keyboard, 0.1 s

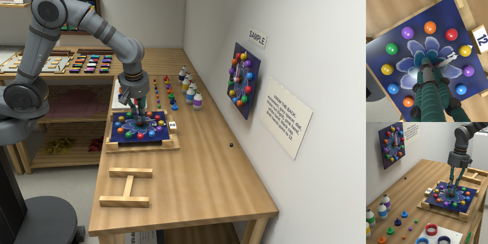R -142 521 873, 4 96 26, 91 -15 40, 18. Camera 591, 3 52 85, 100 -6 0

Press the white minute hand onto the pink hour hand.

> r5 x8
